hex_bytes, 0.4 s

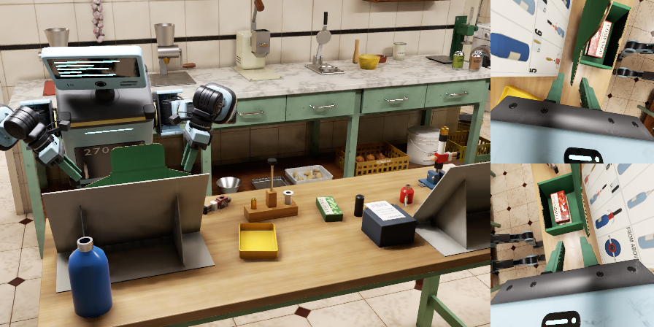R -490 617 1372, 56 81 17, 29 0 -96, 30. L -173 612 1430, -32 94 -10, -31 0 95, 31. Base. Camera 826, 0 39 92, 100 0 0

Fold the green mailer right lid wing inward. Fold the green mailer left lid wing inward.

73A97085080693180ABA6800800800800800800B8F800800800
